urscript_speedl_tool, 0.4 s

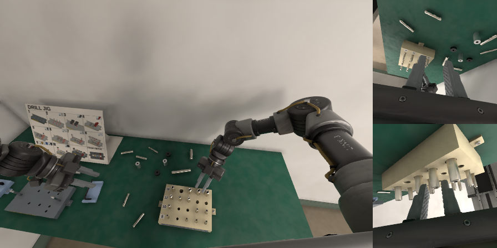R 63 641 225, -46 66 -59, 79 1 -61, 22. L -342 523 210, 57 82 5, -8 0 100, 30. Base. Camera 726, 0 73 68, 100 0 0

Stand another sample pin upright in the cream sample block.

speedl(in_tool([-0.021, 0.069, -0.121, 0.15, 0.23, -1.11]), a=5) # right
rq_move(205) # right
speedl(in_tool([-0.052, 0.183, 0.152, 0.06, 0.46, 0.48]), a=5) # left
rq_move(186) # left
set_base([0.000, 0.000, 0.000])
